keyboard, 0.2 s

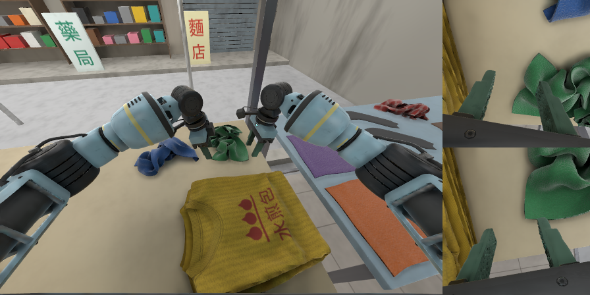R 117 402 400, -20 98 -5, -21 0 98, 50. L -46 402 388, 23 97 3, 1 -3 100, 50. Base. Head 0 45. Camera 1299, 0 71 71, 100 0 0

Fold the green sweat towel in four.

R> a5 f8 w17 L> d12 f8 w15 e2 l1
